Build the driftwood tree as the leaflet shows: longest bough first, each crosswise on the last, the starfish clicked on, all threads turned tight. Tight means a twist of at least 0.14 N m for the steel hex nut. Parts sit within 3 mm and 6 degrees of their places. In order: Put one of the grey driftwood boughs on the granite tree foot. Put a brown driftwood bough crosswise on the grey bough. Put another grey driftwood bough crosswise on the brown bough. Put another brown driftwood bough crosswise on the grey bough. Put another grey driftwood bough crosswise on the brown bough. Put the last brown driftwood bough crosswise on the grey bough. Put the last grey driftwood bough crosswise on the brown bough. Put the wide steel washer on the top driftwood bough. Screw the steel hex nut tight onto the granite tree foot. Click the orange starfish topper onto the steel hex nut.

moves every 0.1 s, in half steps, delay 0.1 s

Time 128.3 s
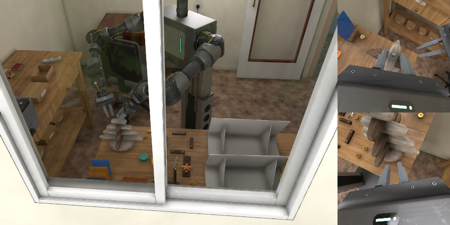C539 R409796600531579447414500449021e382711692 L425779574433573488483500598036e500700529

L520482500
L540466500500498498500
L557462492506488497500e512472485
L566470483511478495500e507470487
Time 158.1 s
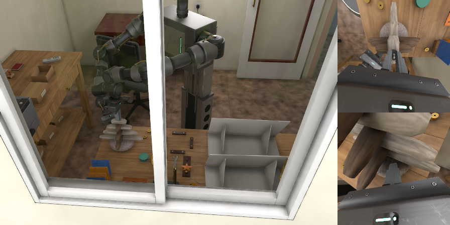C539 R418818584540570440417500445000e394730675 L426779574500600500461500408012e478686553

L498502498500612500500
L498502498498618500500
L498502498498620500500
L498502498500622500500
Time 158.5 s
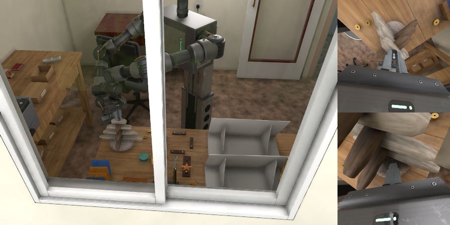C539 R418818584539570440417500445000e394730675 L426779574500600500407500463012e476680555

L498502498500620500500e495482508
L498502498500620500500e496492502
L498502498500620500500e498498500
L498502498500620500500e498500500
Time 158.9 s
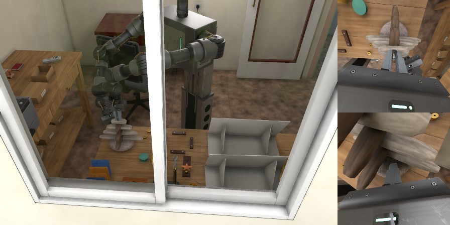C539 R418818584540570440417500445000e394730675 L426779574500600500410500543012e476678556

L498502498500620500500e498500500
L498502498500620500500e498502498
L498502498500620500500e498502498
L498502498500620500500e500504500
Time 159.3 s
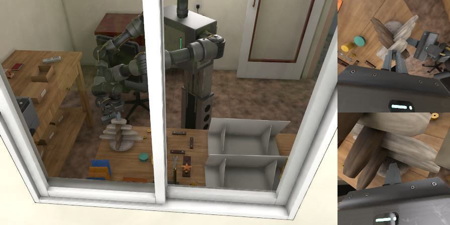C539 R418818584540570440417500445000e394730675 L426779574500600500469500595012e476678556

L498502498500620500500e498500500
L498502498500618500500e498498500
L498502498500620500500e500502500
L498502498500620500500e500502498
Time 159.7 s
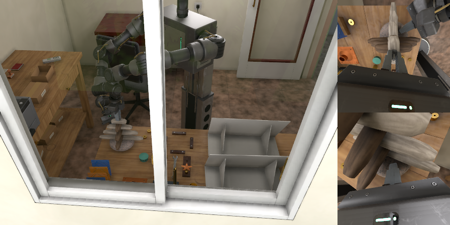C539 R418818584539570440417500445000e394730675 L426780574500600500549500587012e475678556

L498500498500620500500e498496498
L498500498500614500500e498498498
L498500498500574500500
L498500498500532500500
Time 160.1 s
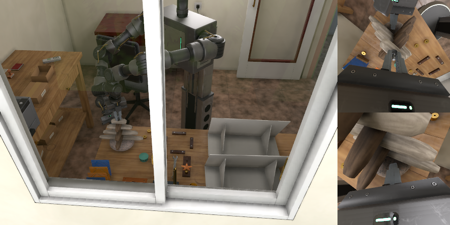C539 R418818584540570440417500445000e394730675 L426780574500600500593500537012e475678556

hold
hold
L498500498500500500510
L498500498500500500509
hold
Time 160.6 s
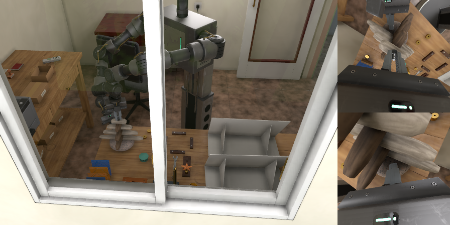C539 R418818584540570440417500445000e394730675 L426780574500600500595500530015e475677556

hold
L500502500500492500500
L500502500500452500500
L500502500500410500500
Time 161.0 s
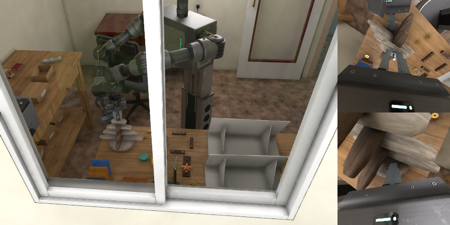C539 R418818584540570440417500445000e394730675 L426779574500600499594500534021e475677556

L500502498500384500500
L500502500500378500500
L498500498500378500500
L500500500500378500500
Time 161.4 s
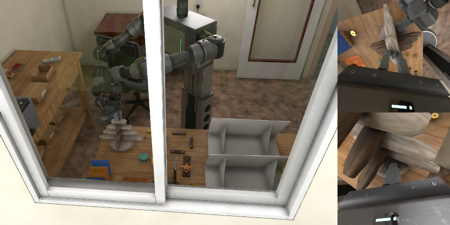C539 R418818584540570440417500445000e394730675 L426780574500600500533500594021e477685554

L500500498500378500500e505514494
L500502500500380500500e502504498
L498502498500378500500e500500500
L498502500500378500500e502500500
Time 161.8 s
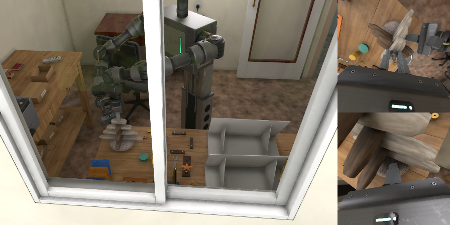C539 R418818584540570440417500445000e394730675 L426780574500600500452500588021e478687553

L500500498500378500500e500500498
L500500500500376500500e498502500
L500500498500378500500e498500500
L498502498500376500500e498498502
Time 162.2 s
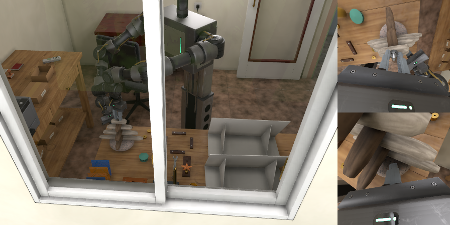C539 R418818584540570440417500445000e394730675 L426779574500600500403500523021e478687553

L498502498500378500500e498498502
L498500500500378500500e498500502
L500500500500378500500e500498500
L500500500500378500500e500502500
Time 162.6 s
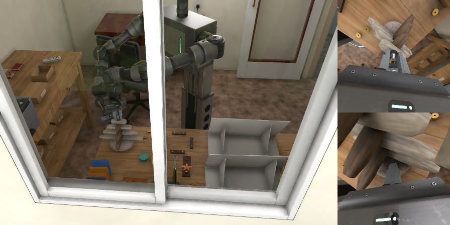C539 R418818584540570440417500445000e394730675 L426780574500600500412500453021e478687553

L500500498500376500500e500500500
L498502498500384500500e500498502
L500502498500424500500
hold
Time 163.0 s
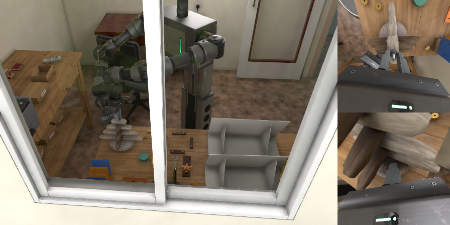C539 R418818584540570440417500445000e394730675 L426780574500600499477499403021e477687553

hold
L498500498502500500479
hold
hold
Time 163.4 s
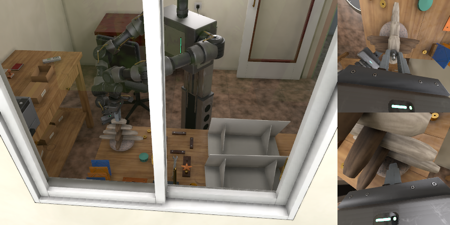C539 R418818584540570440417500445000e394730675 L426779574500600500479500402018e478687552

L500502500
hold
hold
L500502498498508500500
L500502498498542500500
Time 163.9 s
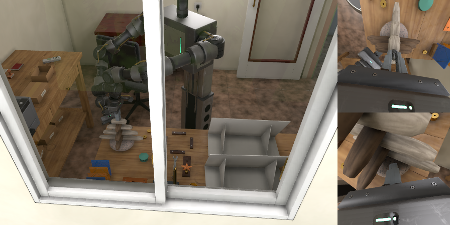C539 R418818584540570440417500445000e394730675 L426779574500600500479500402012e478687552

L498502498500582500500e493474507
L498502498500606498500
L498502498500612500500
L498502498498612500500
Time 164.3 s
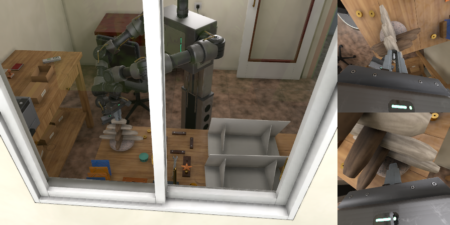C539 R418818584539570440417500445000e394730675 L426779574500600500424500435012e477682554

L498502498498612500500
L498502498500612500500
L498502498500612500500e496492502
L498502498500612500500e498502498
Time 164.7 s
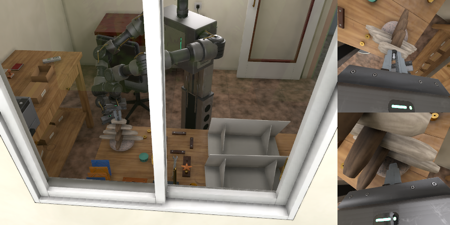C539 R418818584539570440417500445000e394730675 L426780574500600500400500506012e476678556

L498502498500610500500e498502498
L498502498500610500500e498500500
L498502498500612500500e498502498
L498502498500614500500e498500498
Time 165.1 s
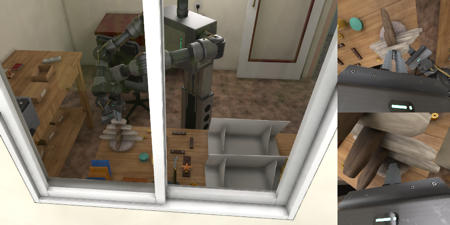C539 R418818584539570440417500445000e394730675 L426780574500600500431500573012e476678556

L498502498500614500500e500500502
L498502498500612500500e500500502
L498502498500610500500e498498500
L498502498500600500500e498500498
